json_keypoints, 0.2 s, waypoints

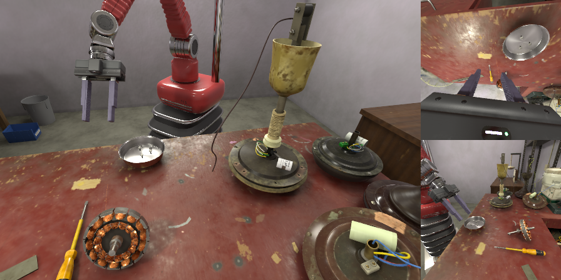R 707 181 167, 54 34 -77, -53 85 0, 60. Camera 1030 728 479, -73 -39 -57, -50 87 4
{"arm": {"points": [641.7, 140.5, 258.7, 728.1, 147.5, 166.7, 685.7, 214.9, 166.4]}}

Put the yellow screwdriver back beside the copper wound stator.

{"done": true}
